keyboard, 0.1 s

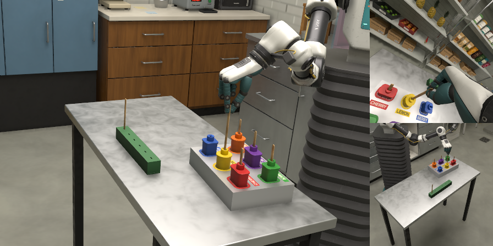R 147 418 1205, -10 99 0, -96 -10 -26, 0, tips 15 41 124, 17 52 126, 7 45 63, -10 43 56, -22 42 51. Base. Camera 641, 3 36 93, 100 -7 0

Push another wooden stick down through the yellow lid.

-
